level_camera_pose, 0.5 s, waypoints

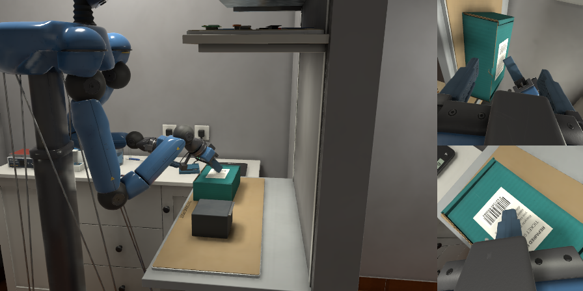R -2 456 1415, 55 71 44, 63 0 -78, 0. L -138 425 1498, 96 24 -18, 23 -97 -5, 94. Base. Camera 562, 0 25 97, 100 0 0
R500614604555571544563500422000 L465606625596524482523403495094 B500500500

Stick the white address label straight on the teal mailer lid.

R499616604555571545563500422000
